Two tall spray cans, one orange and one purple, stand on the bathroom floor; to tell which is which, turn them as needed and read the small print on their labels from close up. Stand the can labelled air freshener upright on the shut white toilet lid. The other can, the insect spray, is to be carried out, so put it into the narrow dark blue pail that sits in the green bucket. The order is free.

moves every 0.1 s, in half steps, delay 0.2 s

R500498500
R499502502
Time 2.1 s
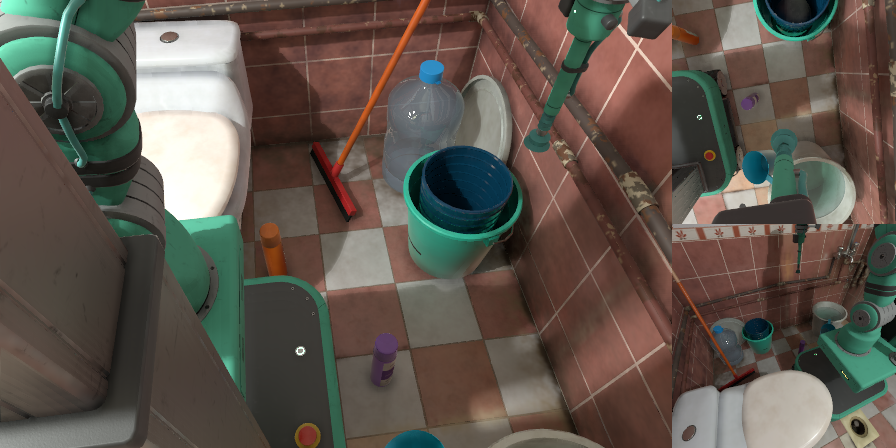C554 R566615363500600500599500513040e475519340

R497510501e500510500
R498520499e498522499
R500528500e500534500
R500536500e500540500
R499546502e500542500
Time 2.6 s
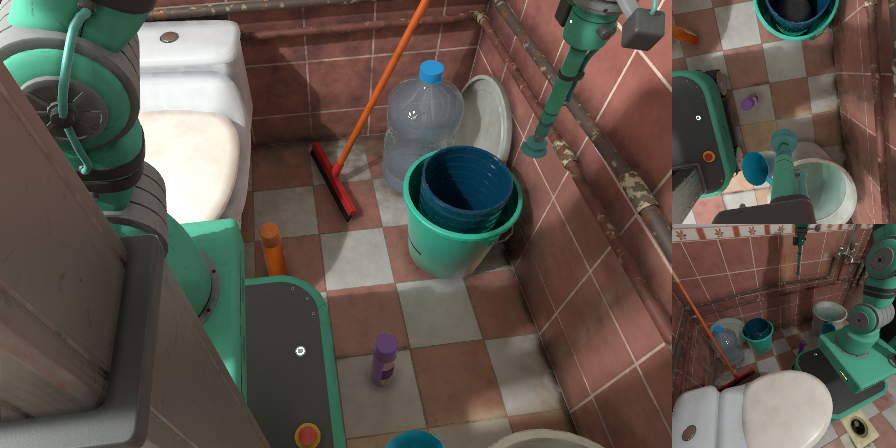C554 R566620363500600500599500513040e475523340

R499552502e502542501
R500546500e500540500
R498540499e500540500
R498538499e498540499
R500536500e500540500
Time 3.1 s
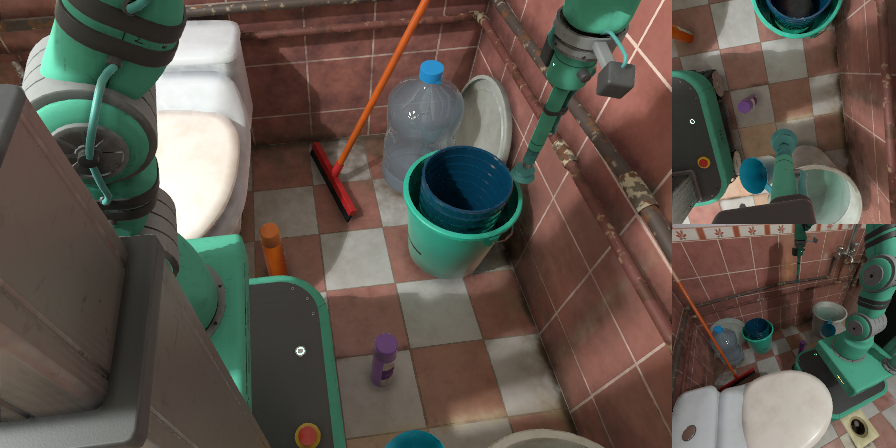C554 R566633363500600500599500513040e475535340

R500536500e500540500
R499536502e500540500
R499540502e500540500
R500538500e500540500
R500538500e500540500
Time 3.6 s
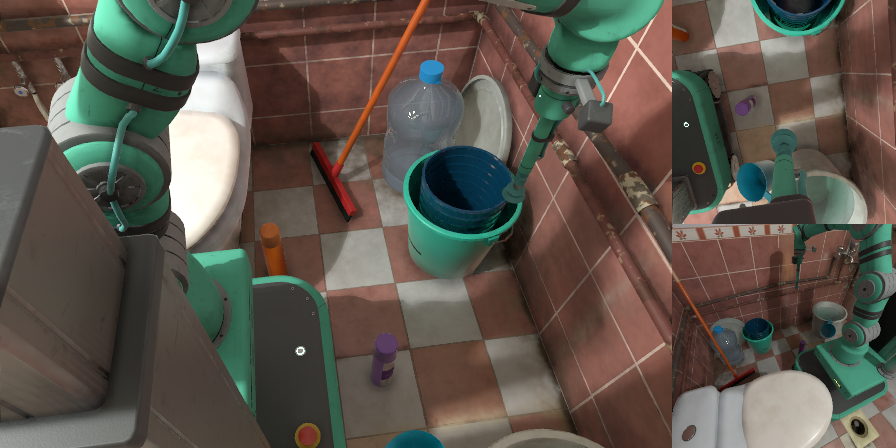C554 R566644363500600500599500513040e475546340

R500538500e500540500
R500536500e498540499
R498540499e500540500
R498538499e500540500
R499538502e500540500
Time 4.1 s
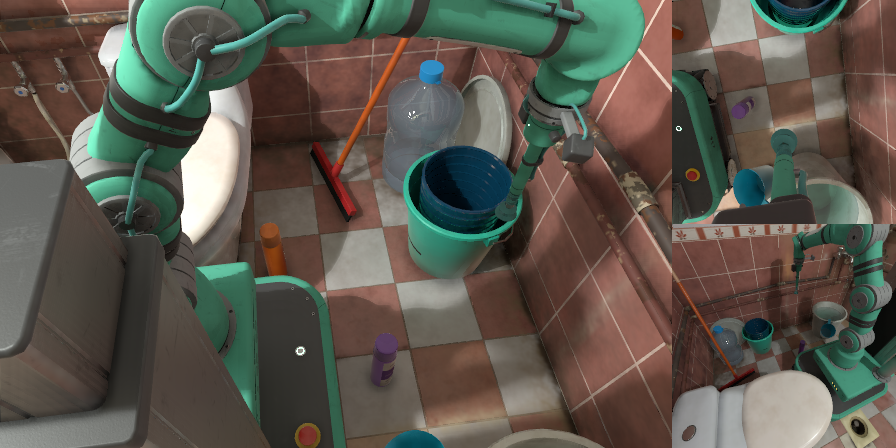C554 R566655363500600500599500513040e475557340

R499536502e500540500
R500538500e500540500
R500538500e500540500
R500532500e498540499
R499524502e497536501
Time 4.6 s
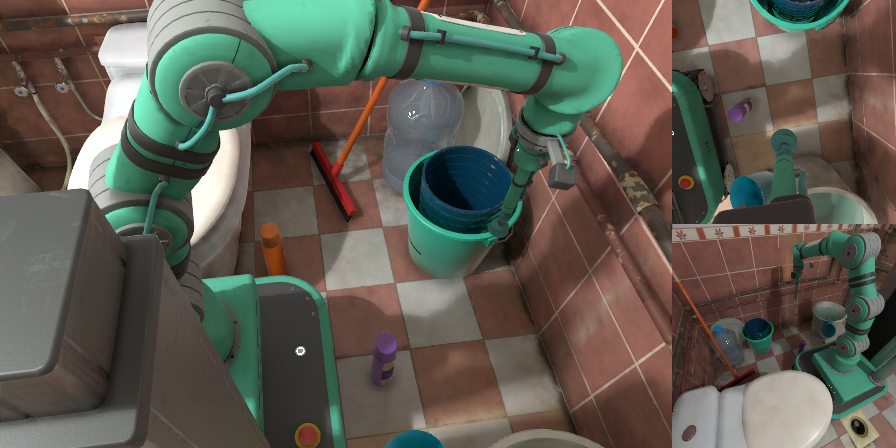C554 R566666363500600500599500513040e475568340

R500512500e498522499
hold
hold
hold
R497502501
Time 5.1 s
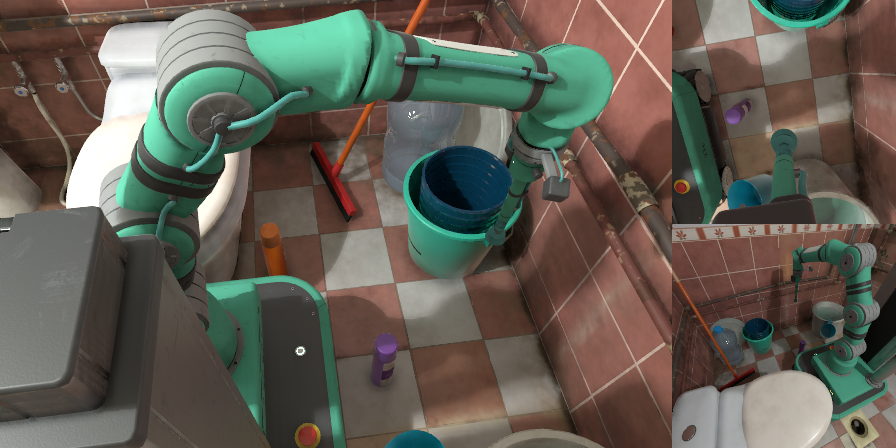C554 R566669363500600500599500513040e475573340

hold
R497508501
R496530500503498502500
R494560499504496505500
R490590496506494506500
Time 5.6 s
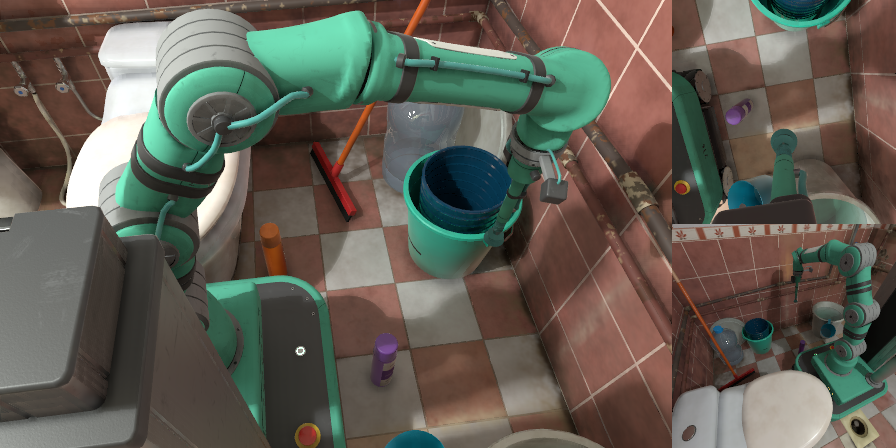C554 R566672363499600501599501514040e475573340

R488612497507494507500
R486622496509494508500
R486624496509492508500
R486624496509492508500
R486624496510494506500
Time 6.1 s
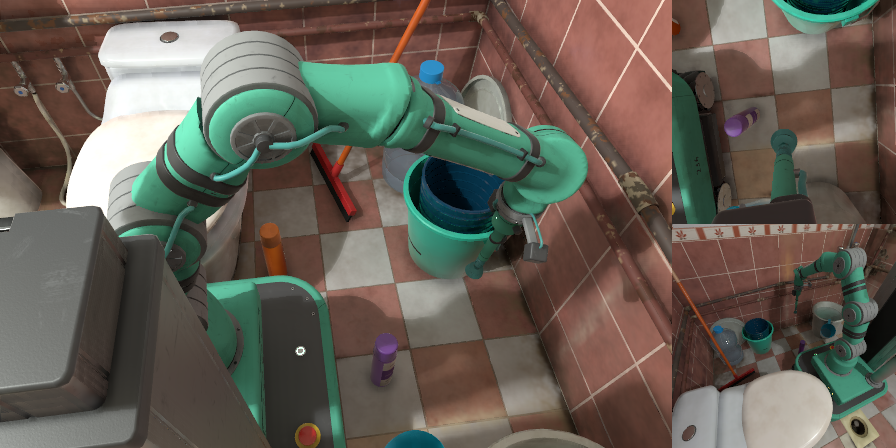C554 R563703362491599508598508520040e487581340

R486626496510494506500
R486626496510494506500
R486624496510492506500
R486622496510492506500
R486620496510494506500
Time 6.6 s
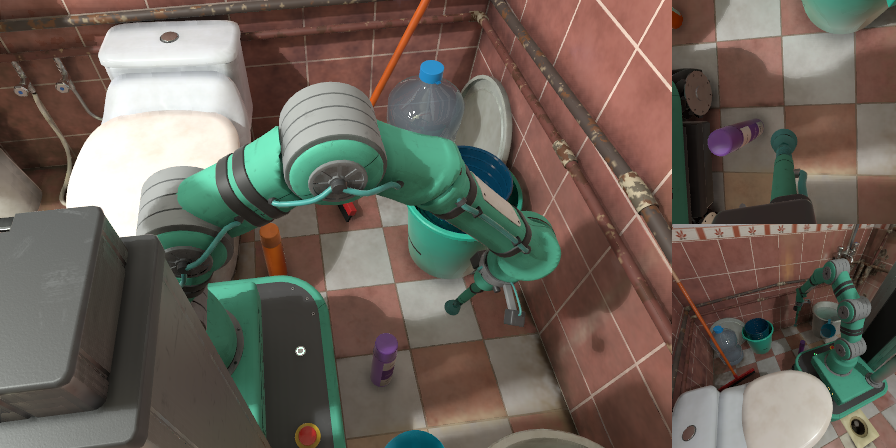C554 R559738361482597516595513528040e504596340

R488606497509494505500
R490582496507496504500
R494554499504498500500
R497524501
R500504500501500498500
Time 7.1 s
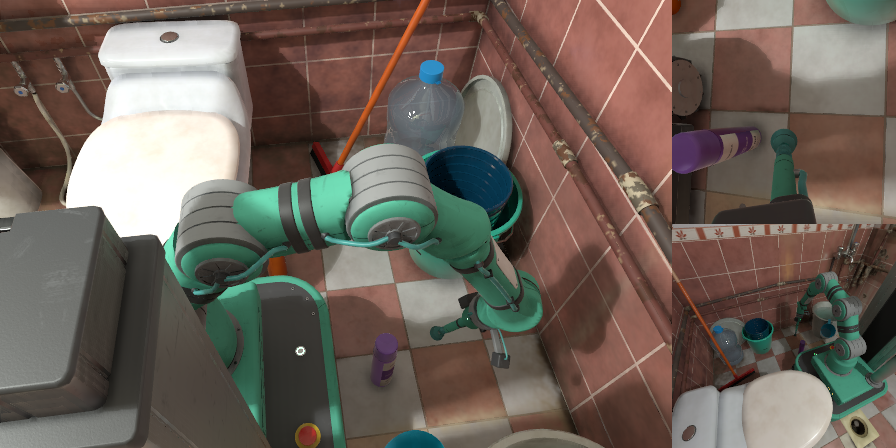C554 R556764360475594522593517534040e517614338

hold
hold
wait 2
R499496502
hold
R500496500
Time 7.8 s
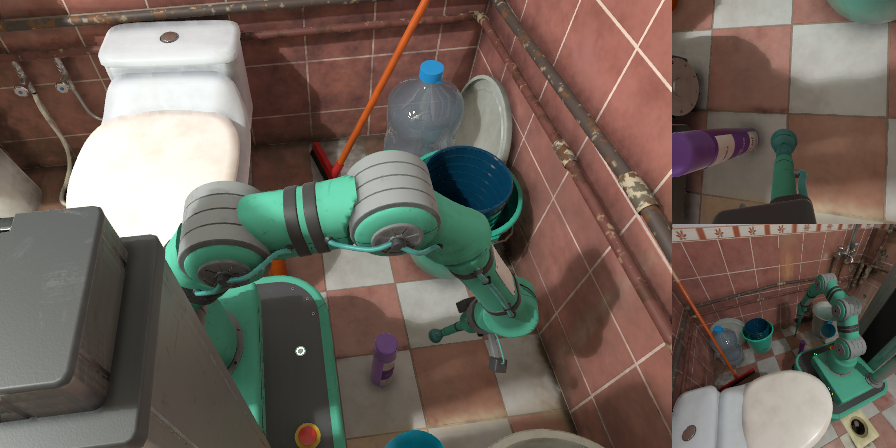C554 R556764360475594522593516534040e517615338

hold
hold
R489482495498500496500
R478464494493500493500
R466450491490500489500
R455444486488502488500
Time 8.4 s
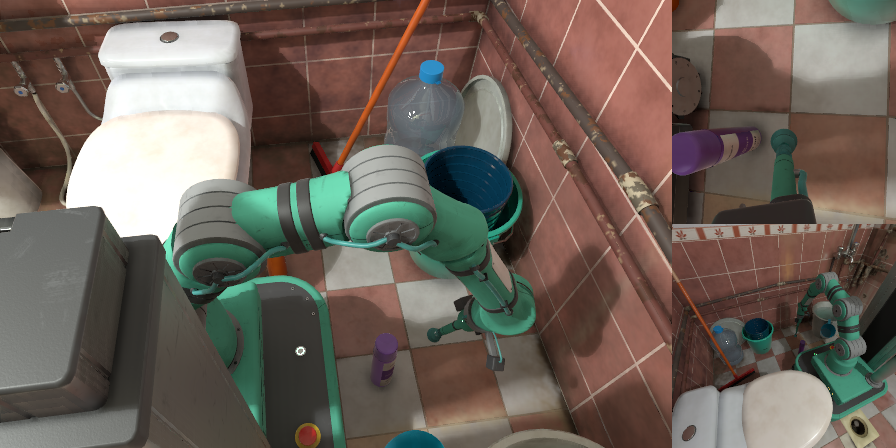C554 R554760360478595520593515533040e514609339

R449440483487502487500
R443442482487500487500
R439446481487500487500
R436448482487502487500
R434452481486502489500
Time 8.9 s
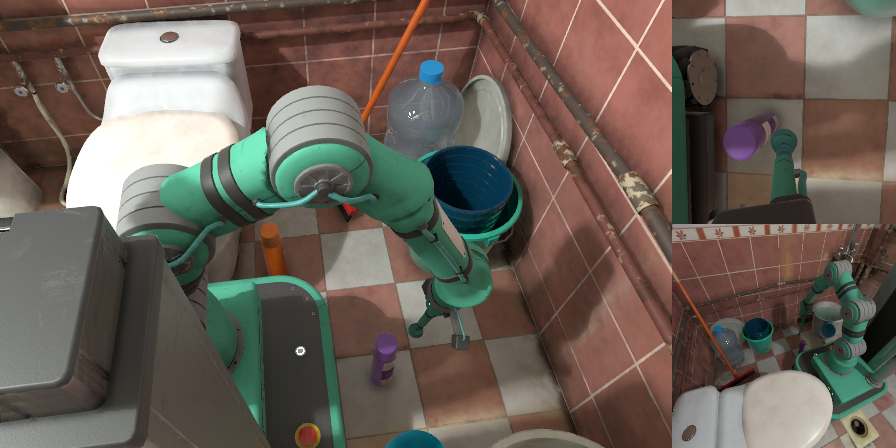C554 R539745355491599509595505531040e492590340

R445460483487500490500
R461470488491500492500
R480484495
hold
hold
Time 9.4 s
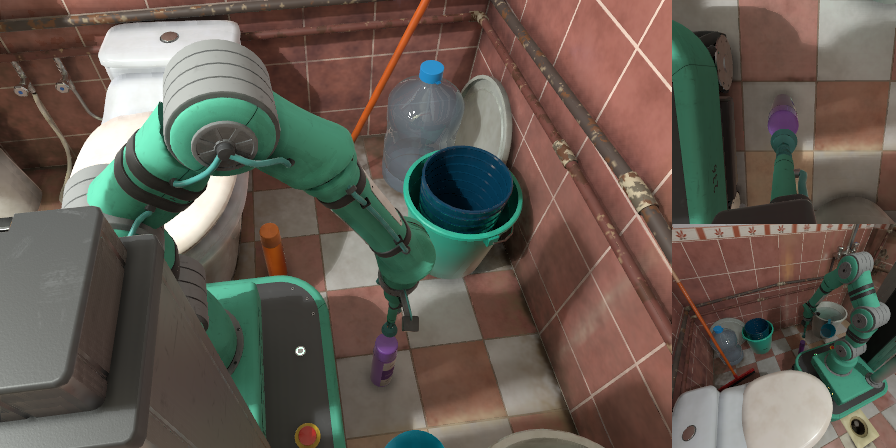C554 R527736352501600500596499529040e474579339

hold
R501516498
R501536498500500500460
R501554498
R500560500
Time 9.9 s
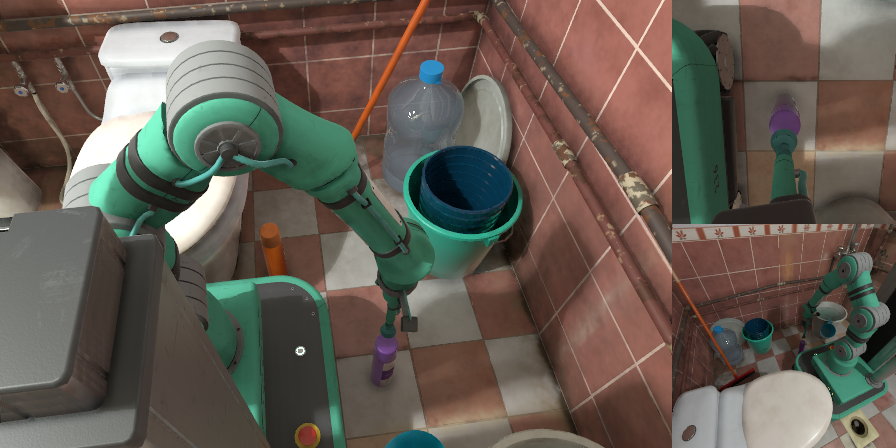C554 R527740351500600500596500530040e477582340

R500550500
R500536500
R500528500
R498522499
R500510500
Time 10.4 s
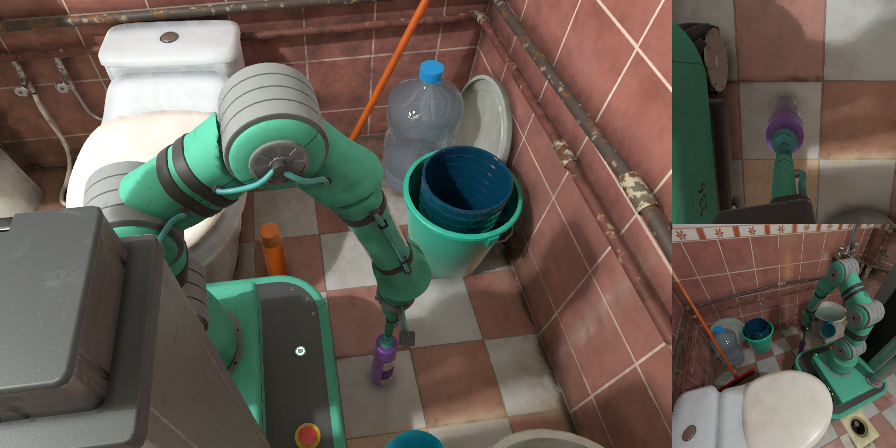C554 R527753351500600500596500530000e487589342

R500500500
R500480500
R500454500
R502426501
R502410501
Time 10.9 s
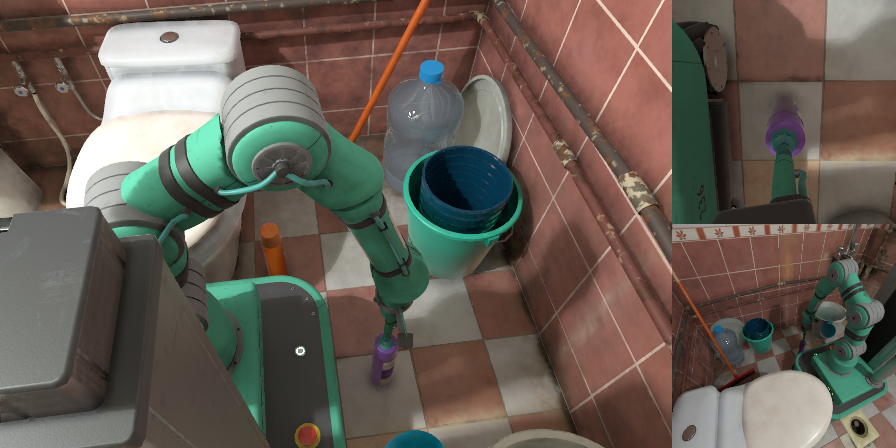C554 R527749351500600500596500529000e484587341

R502418501
R500440500
R499468502499500502500
R500488500
hold
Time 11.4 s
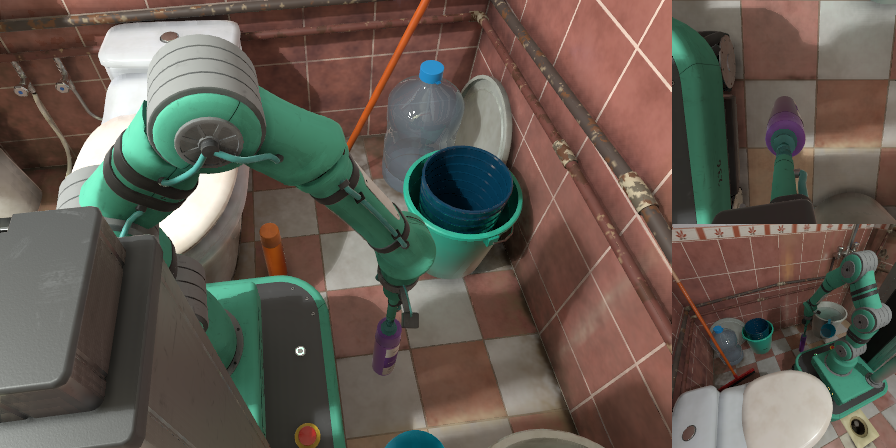C554 R527732351500600500596500529000e471578339

hold
hold
hold
R502498501
R502500501
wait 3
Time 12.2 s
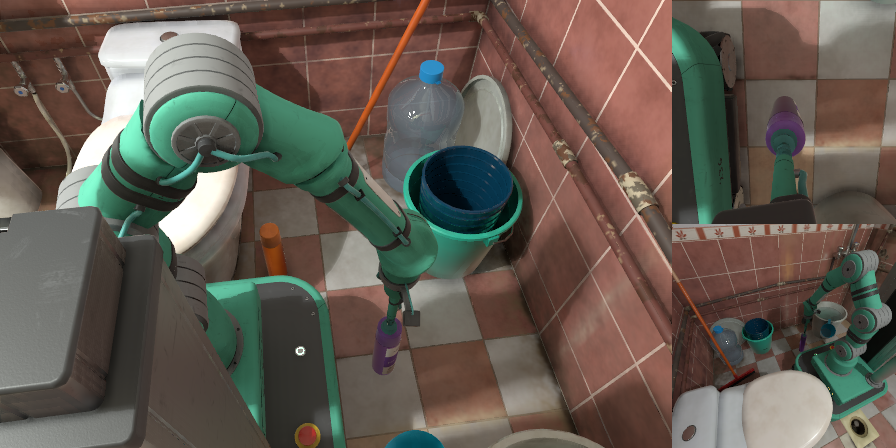C554 R527732351500600500596500529000e471578339

R493478512500496500500
R484454526500490500500
R474428538500484500500
R465412549500482500500
R464400555500480500500
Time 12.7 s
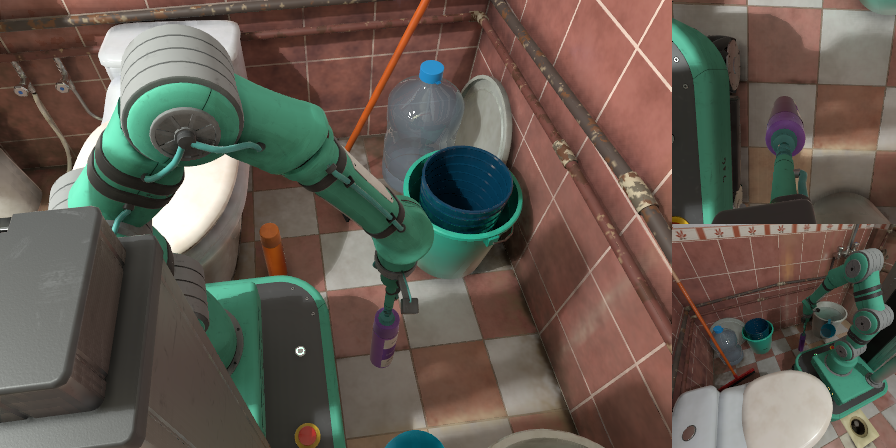C554 R523723356500600500593500536000e463574338

R460396558501478503500
R460394558501476503500
R459394559502476501500
R459394559502478501500
R460394558501478503500
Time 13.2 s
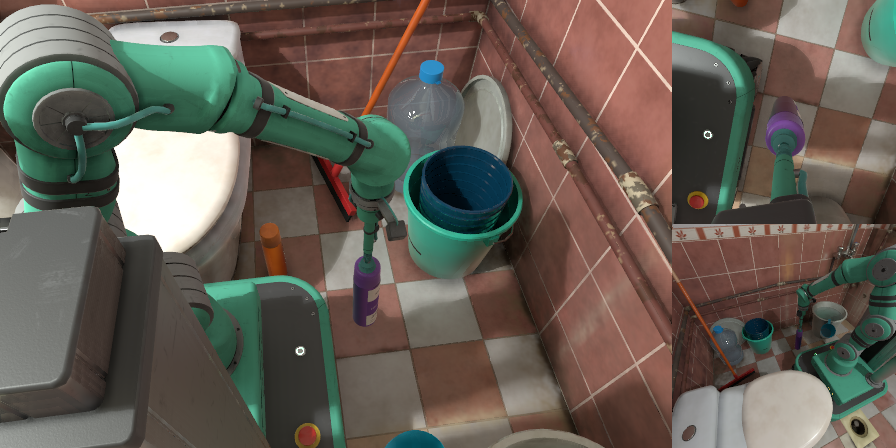C554 R513695372501600499584500554000e441568333

R460396558502478504500
R459396559503476502500
R456396560502476501500
R451398561502476501500
R442406560501476503500
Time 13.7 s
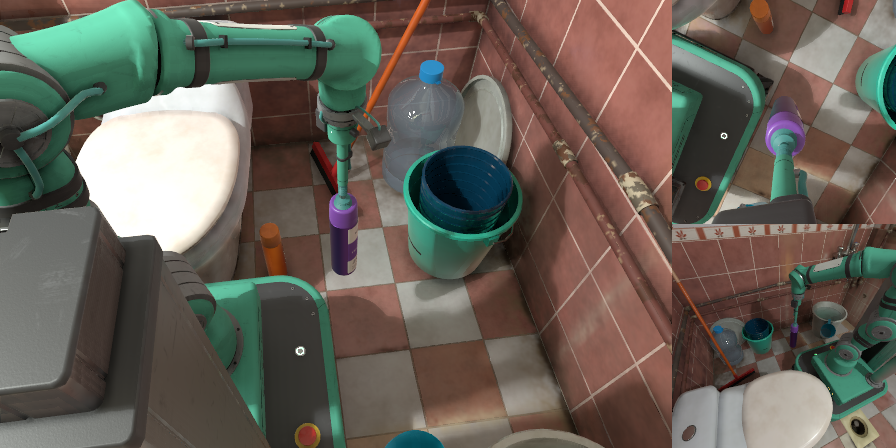C554 R501667387501600499570500571000e432566325

R431414559501476503500
R418426557502476501500
R407436556502474501500
R398448552501474503500
R392462549501476503500
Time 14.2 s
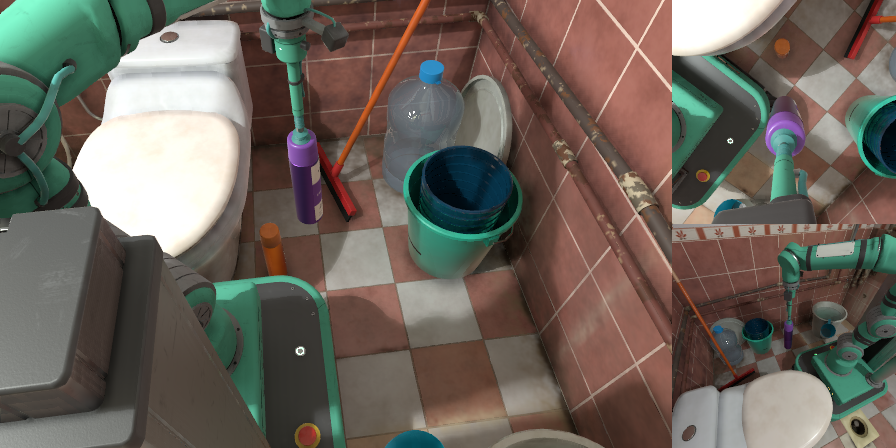C554 R481645403502600499552500585000e432565320

R388474544502478504500
R388480541502478504500
R386484540501478503500
R383488541500478504500
R381486542500476504500
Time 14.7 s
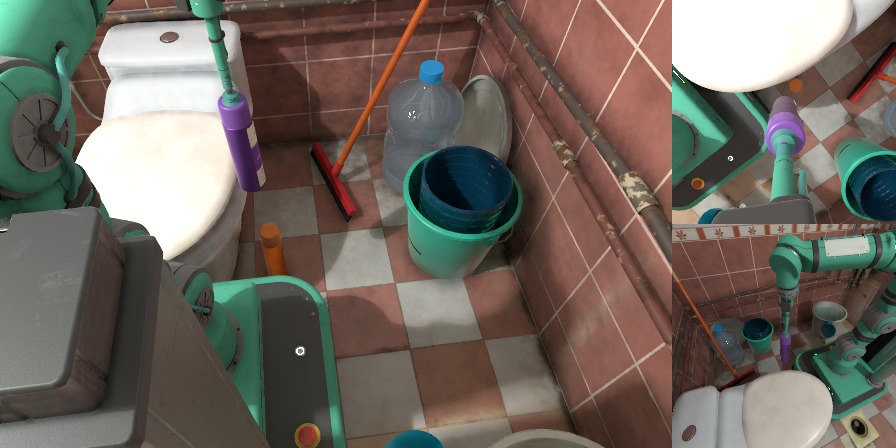C554 R450638415502600500532500595000e437565320

R381486542500476504500
R382488540501478503500
R383490541501478503500
R395510537501480503500
R415532532500484504500
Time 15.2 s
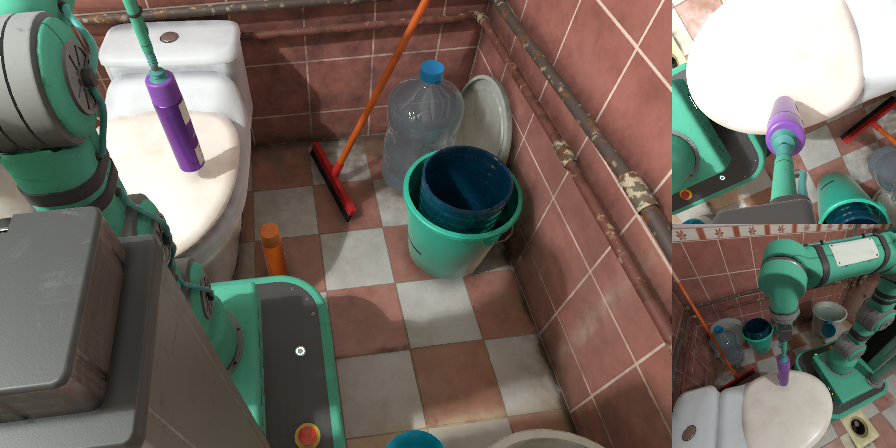C554 R418634426502600500511500599000e438564332

R447542521500490504500
R477542511501496503500
R492536505
R499530502
R499516502
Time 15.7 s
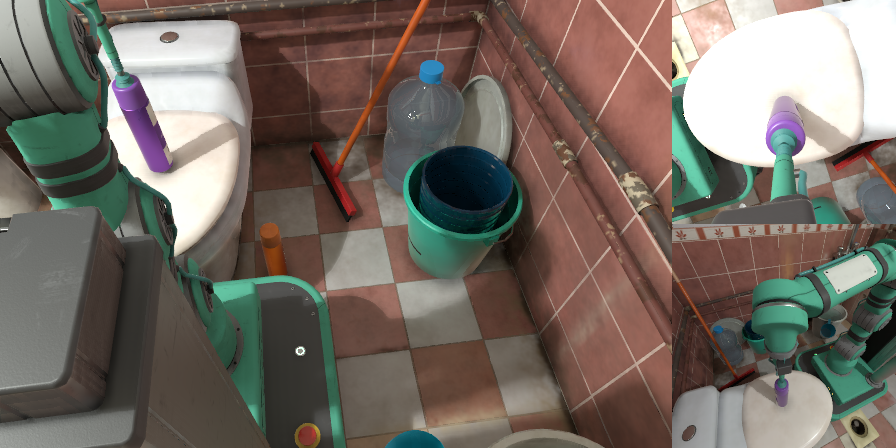C554 R405644430500600500503500600000e435565339

hold
R502504501
hold
R502506501500500500530
hold
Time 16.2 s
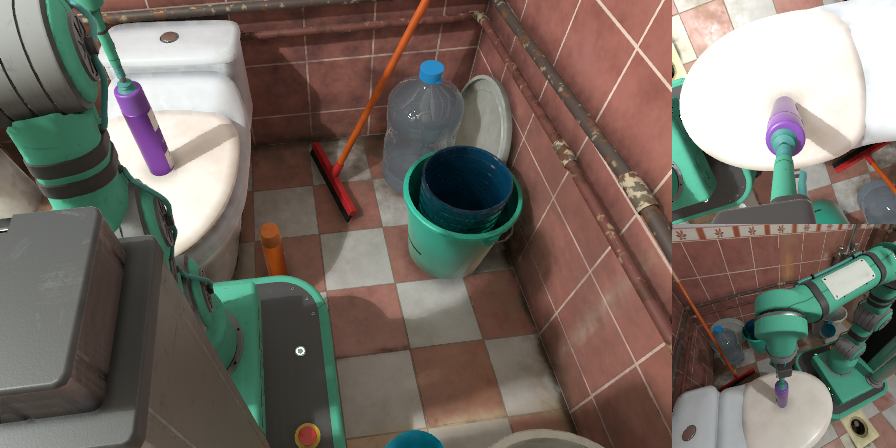C554 R405646430500600500503500600000e435565339

hold
hold
hold
hold
R500496500
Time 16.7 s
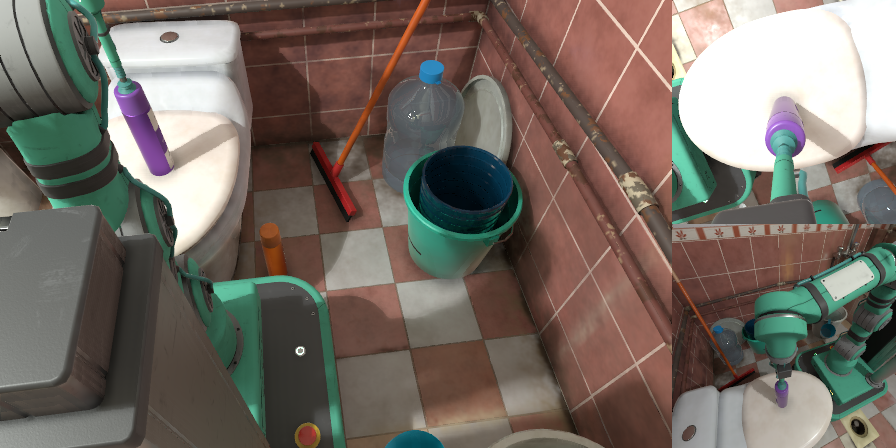C554 R405646430500600500503500600040e435565339

R500476500
R504456500
R524456499500506500500
R550474495498514499500
R571520492498520499500
R581566491500522500500
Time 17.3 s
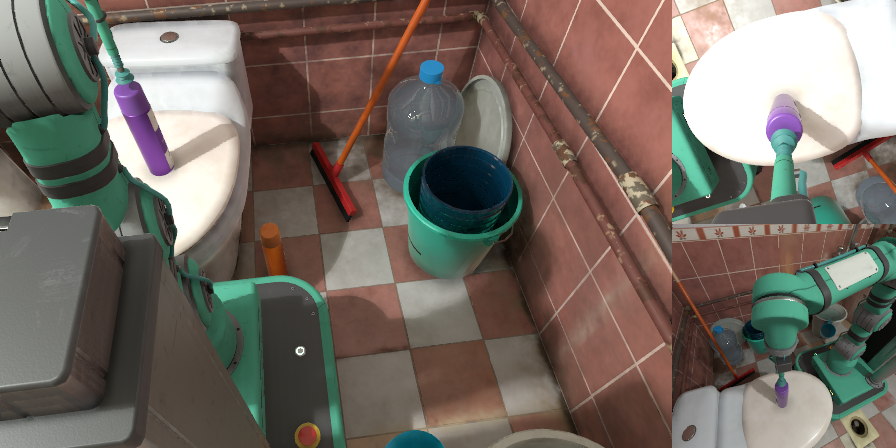C554 R408639430500600500506500600040e436565337

R583588490500524500500
R583590490501524498500
R585592491501522498500
R583592490501522498500
R579594490499524497500
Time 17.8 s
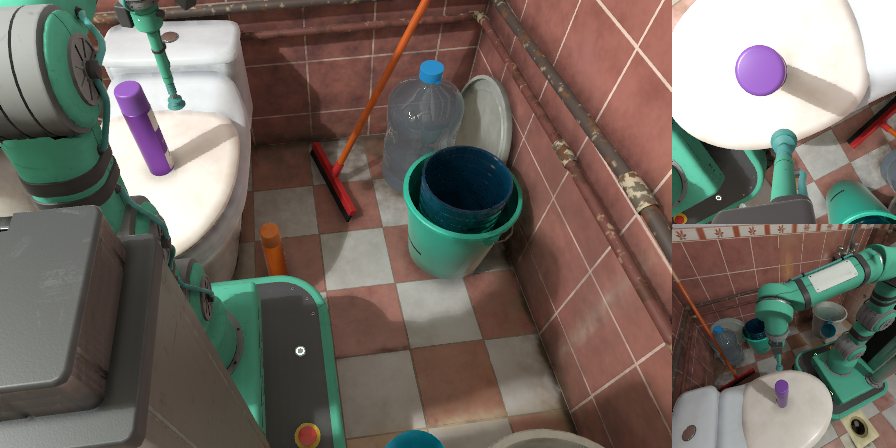C554 R430659427499600500527500596040e438566333

R573596488499524497500
R568602485501524498500
R562606484502524497500
R552610485502524497500
R544612485501524498500
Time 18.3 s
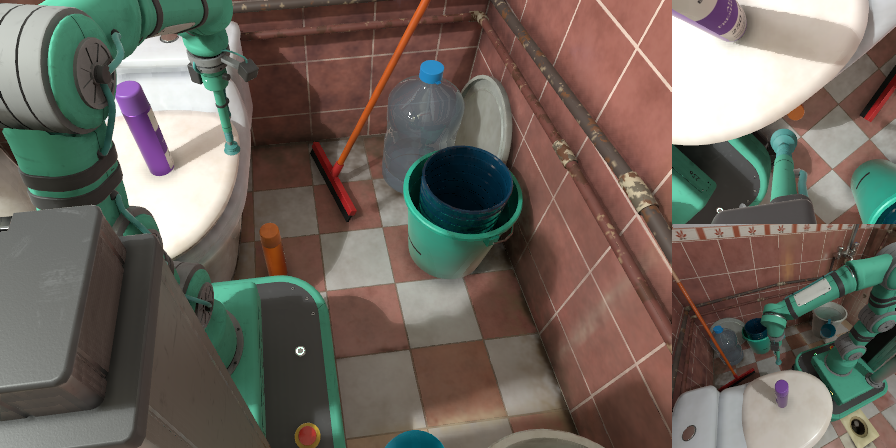C554 R451686424499600499548501588040e439568340

R537616483501524498500
R529618480501524498500
R521614480502522497500
R518608483502522497500e520530564
R512588484501518498500e519528556
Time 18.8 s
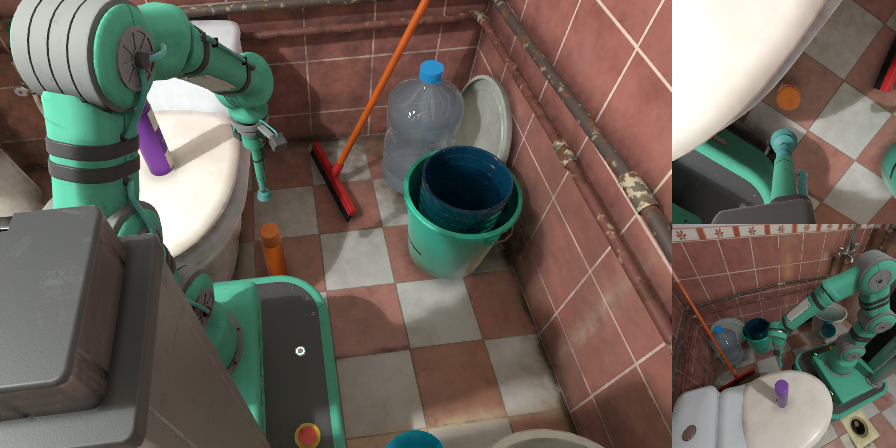C554 R461718419499600499567502574040e445574356

R507564488503512499500e515522540
R504534493503506499500
R502510497
hold
hold
